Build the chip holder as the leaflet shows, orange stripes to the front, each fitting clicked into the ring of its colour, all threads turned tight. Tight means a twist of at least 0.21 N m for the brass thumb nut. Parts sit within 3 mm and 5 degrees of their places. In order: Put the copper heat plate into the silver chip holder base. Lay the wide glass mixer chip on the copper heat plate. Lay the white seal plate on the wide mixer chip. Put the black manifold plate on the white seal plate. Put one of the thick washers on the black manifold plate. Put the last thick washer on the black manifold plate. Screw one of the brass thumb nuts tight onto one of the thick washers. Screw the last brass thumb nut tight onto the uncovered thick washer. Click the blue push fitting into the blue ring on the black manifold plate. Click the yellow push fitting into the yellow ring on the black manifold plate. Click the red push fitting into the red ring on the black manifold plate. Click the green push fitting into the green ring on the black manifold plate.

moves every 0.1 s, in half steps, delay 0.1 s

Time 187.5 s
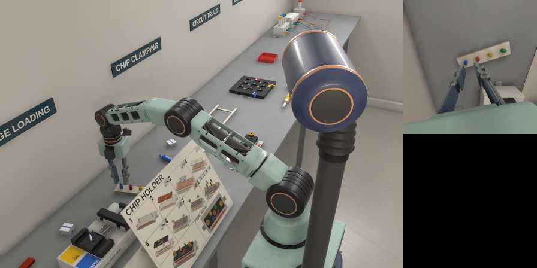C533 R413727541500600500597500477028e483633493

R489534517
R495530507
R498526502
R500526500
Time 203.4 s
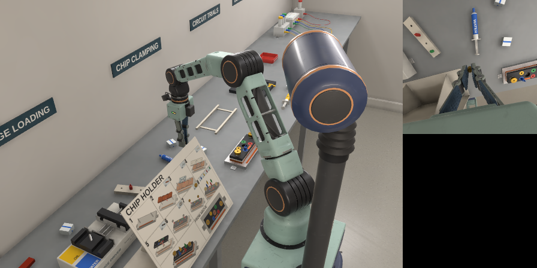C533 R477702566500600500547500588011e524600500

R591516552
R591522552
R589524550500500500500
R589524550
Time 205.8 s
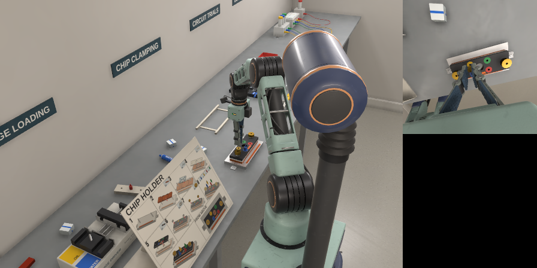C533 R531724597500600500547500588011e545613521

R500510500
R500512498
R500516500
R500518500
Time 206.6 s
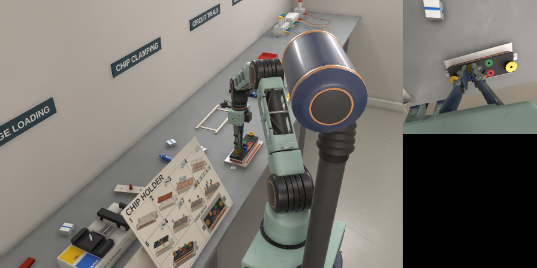C533 R531730597500600500547500588011e545615523

hold
R500510500
R500516500
R500522500
R500528498
R500532498
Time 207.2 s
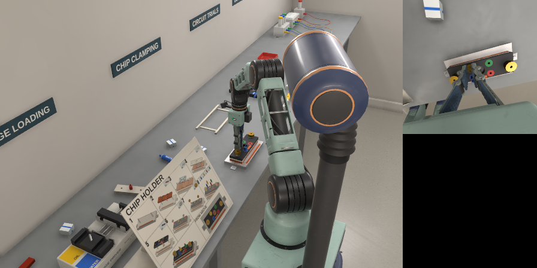C533 R531730597500600500547500588011e545615523

R500534498
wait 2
R500538498
R500540498
hold
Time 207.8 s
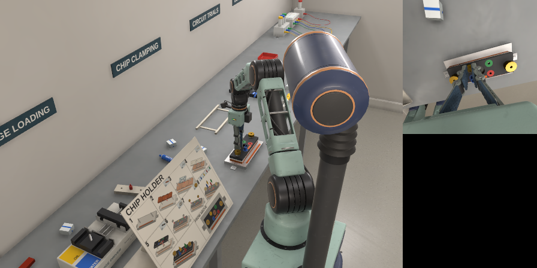C533 R531730597500600501547499588011e544615523

hold
R500528498
R500518498
R500510498
R500504498
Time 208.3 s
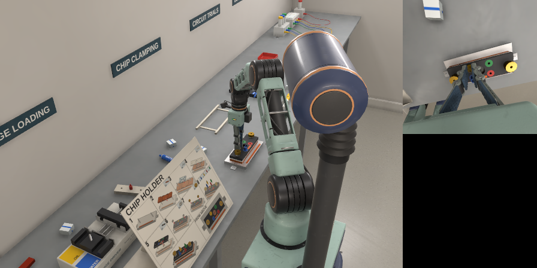C533 R531730597500600500547500588011e544615523

R500498498
R500496498
hold
hold
R500498498500500500513
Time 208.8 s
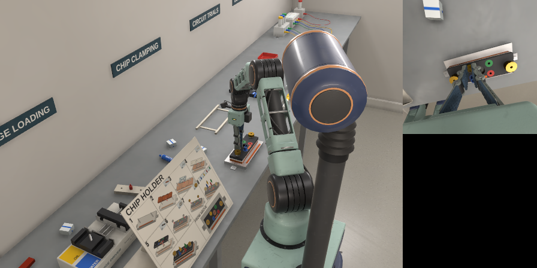C533 R531730597500600500547500588011e545615523

R500500498
hold
hold
hold
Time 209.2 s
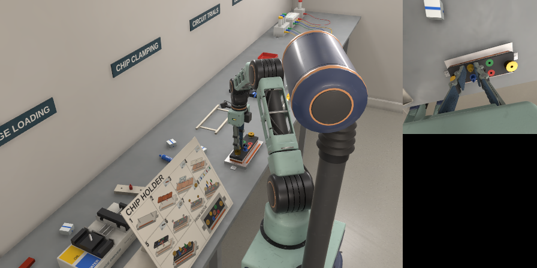C533 R531730597500600500547500588024e544615522

R498468500
R492438497498500500504
R467428485
R439440469500500500500e485466467
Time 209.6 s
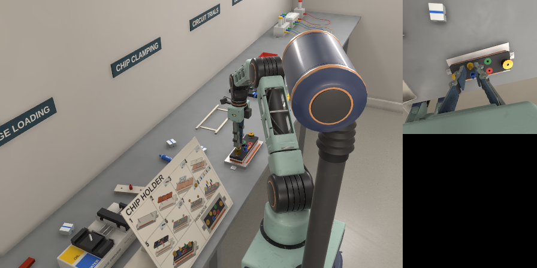C533 R530723596500600500547500588025e545612520

R416456459
R410470454
R403478452
R404478454
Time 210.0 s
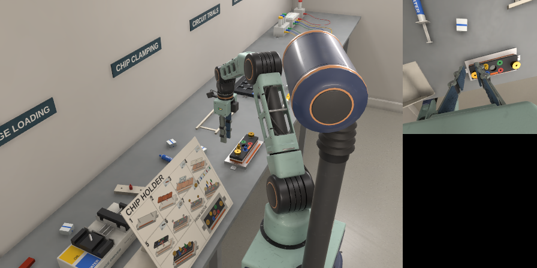C533 R514713588500600500547500588028e539605513

R406478454
R406480454
R405480452500500500500
R405478452
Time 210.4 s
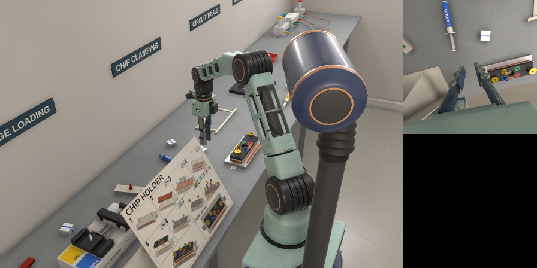C533 R493708578500600500547500588028e531603507

R403482452
R403488452
R403498452
R403504452
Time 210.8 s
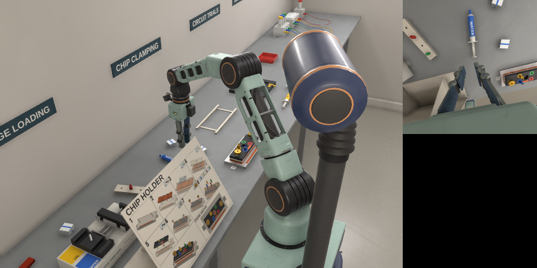C533 R475704569500600500547500588028e522603503

R406514454
R406522454500500500500
R406528454
R406530454
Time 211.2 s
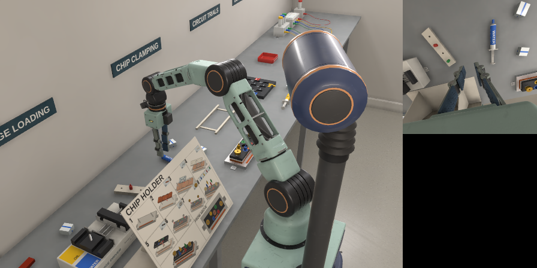C533 R451706557501600500547500588028e512607501

R408532454
R410534456
R416546459
R429558464
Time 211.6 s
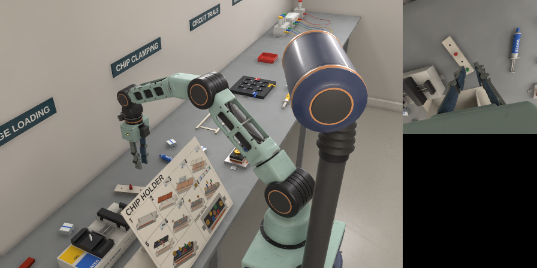C533 R431713547501600500547500588028e499617499

R456564478
R481558492
R496534500
hold
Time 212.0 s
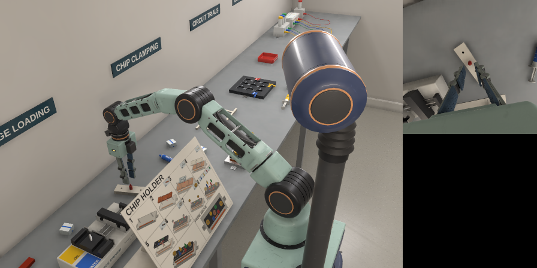C533 R420726542501600500547500588028e491626499

hold
hold
hold
R500500500
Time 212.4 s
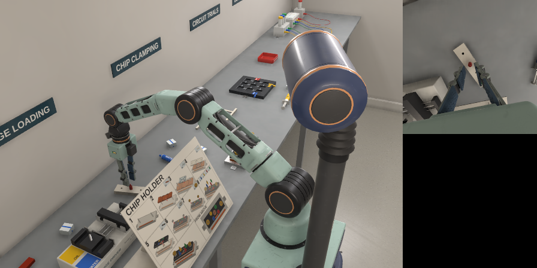C533 R420727542500600500547500588028e491627499

R500506500
R500518502
R500528502
R500528502
R500526500
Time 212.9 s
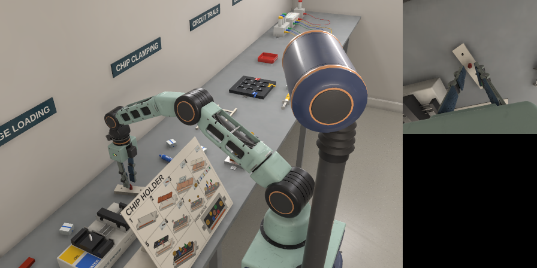C533 R420731542500600500547500588028e490628500

R500524500
R500518500
R500508500
hold
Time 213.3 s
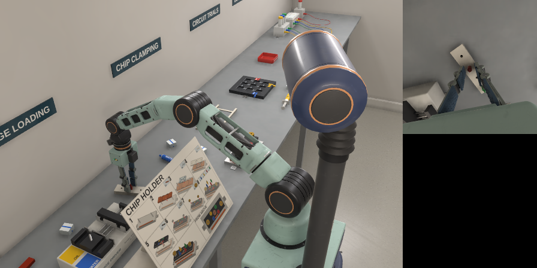C533 R420736542500600500547500588028e489631500

R500500498502500500472
hold
R500500500500500500500
hold
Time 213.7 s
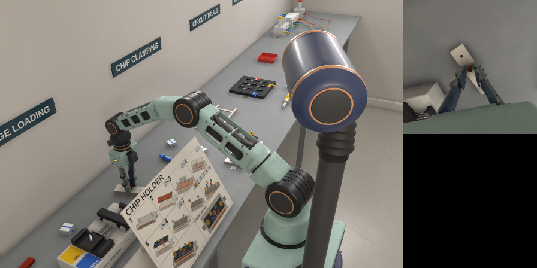C533 R420736542500600501547499588017e489630500

hold
hold
hold
hold
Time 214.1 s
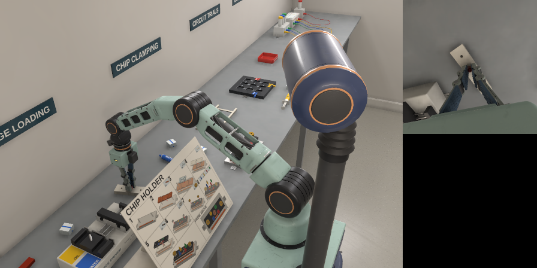C533 R420736542500600500547500588011e489630500

hold
hold
R500468500
R502434502
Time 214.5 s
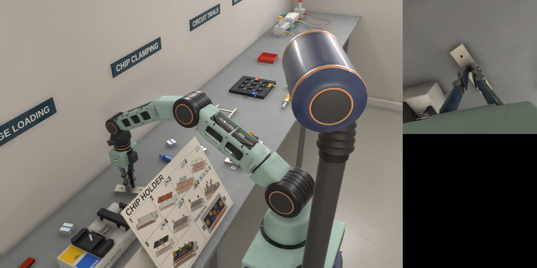C533 R420736542500600500547500588011e489630500

R515412507
R529410515
R553422528
R571440536
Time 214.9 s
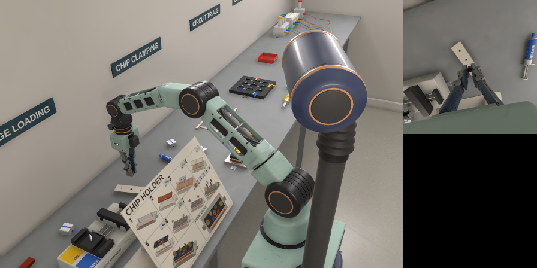C533 R425717544500600501547500588011e494621498

R584460543
R590472544
R592480546
R592482546
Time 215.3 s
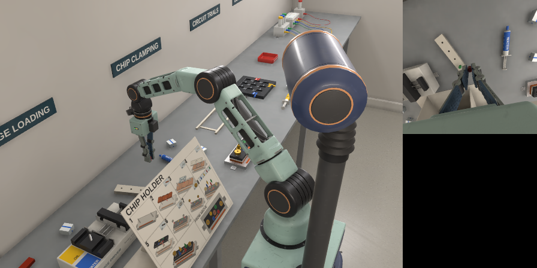C533 R443709553500600500547500588011e506611500

R593482548
R593482548
R593484548
R595488548
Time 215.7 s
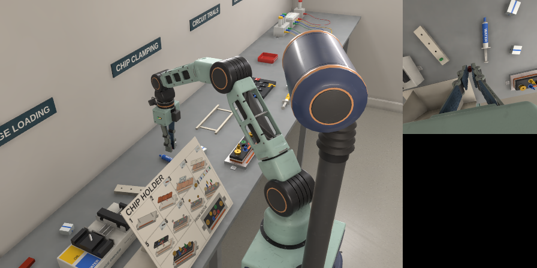C533 R463705564500600500547500588011e517605501

R593490548
R593496548
R593500548
R592504546
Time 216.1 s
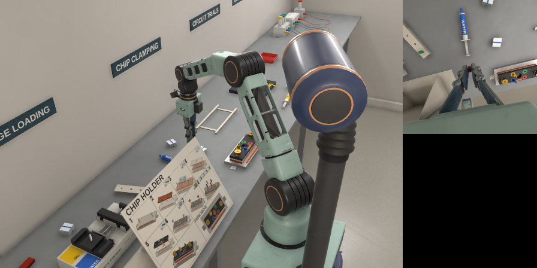C533 R484703575500600500547500588011e526602504

R592508546
R592512546e542508526
R595516548e543512530
R595518548500500500500e537514529
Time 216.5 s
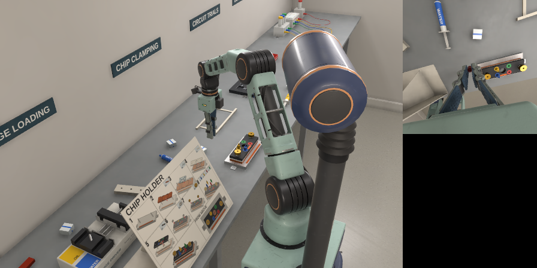C533 R504705585500600500547500588011e534603508

R592520546
R590520546
R592520546
R590520546
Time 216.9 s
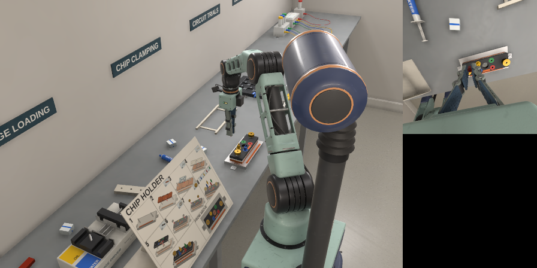C533 R525709595500600500547500588011e542606515

R588528546
R580538541
R553546528
R523548512500500500500
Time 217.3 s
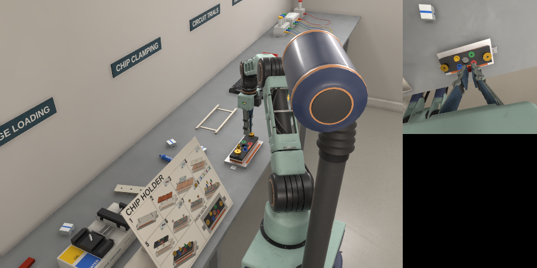C533 R543717604500600500547500588011e550613522

R504532502
R500512500
hold
R500498500
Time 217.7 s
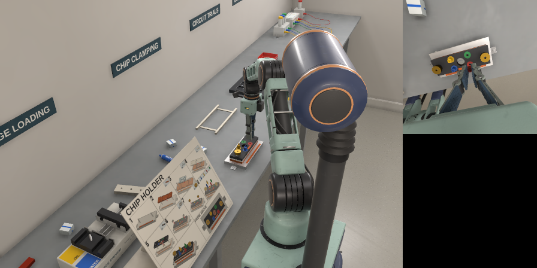C533 R544722605500600500547500588011e551617525

hold
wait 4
R500510500
R500518500
R502518500
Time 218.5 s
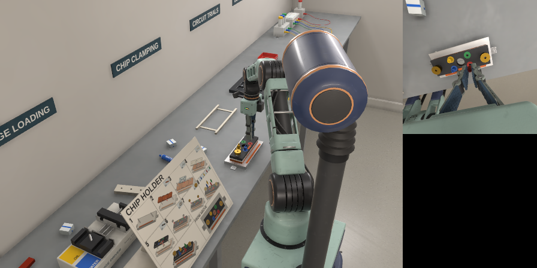C533 R544723605500600500547500588011e551617525

R502514500
R500512500
R500512500
R500514500
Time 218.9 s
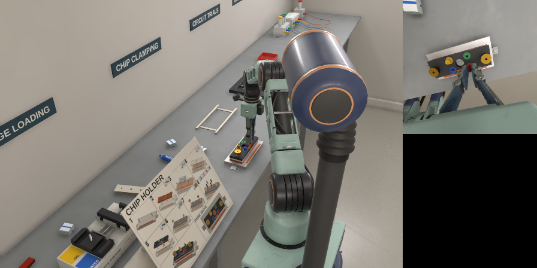C533 R544726605500600500547500588011e552619526

R500518500
R500512500
hold
R500502500
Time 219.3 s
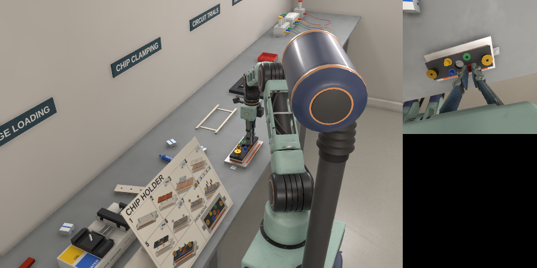C533 R544729605500600500547500588011e551620527

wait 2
R500510500
R500516500
R500522500
R500528500500500500500
R500532500
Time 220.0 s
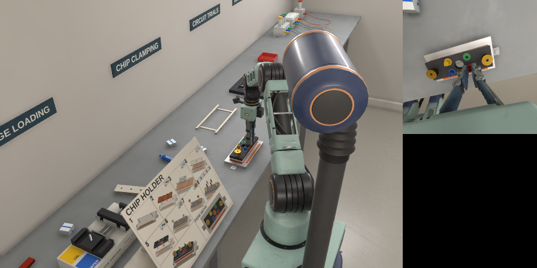C533 R544729605500600500547500588011e551620527

R500534500
hold
hold
R500536500
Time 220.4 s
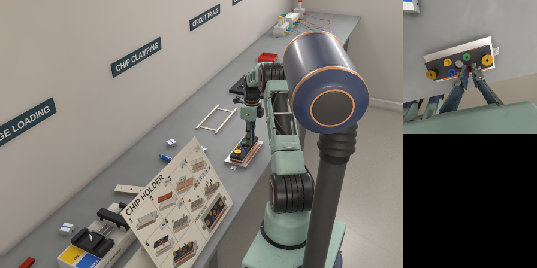C533 R544729605500600501547499588011e551620527

R500538500
hold
hold
R500528500
R500518500
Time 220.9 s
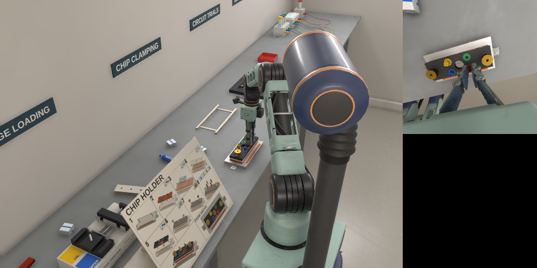C533 R544729605500600501547499588011e551620527

R500510500
R500504500
R500498500
R500496500
